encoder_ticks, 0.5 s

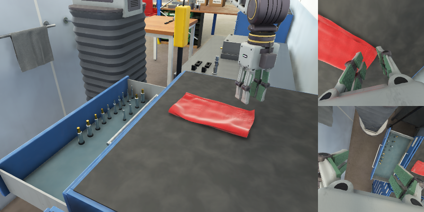R joints 118 14 -81 91 -62 104 -97, 423 75 626, 0 0 -100, 0 100 0, 112. L joints 55 83 -61 58 87 -80 16, 460 823 269, 3 6 -100, -67 74 2, 39. Torso joints 473. Camera 1079 810 565, -77 -35 -52, -42 91 1
3392,2202,1129,3086,1347,3230,949,112,2673,2993,1357,2708,3041,1137,2232,39,473

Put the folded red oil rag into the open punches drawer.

3392,2201,1129,3085,1347,3230,949,112,2641,3021,1360,2876,3066,1129,2080,39,473
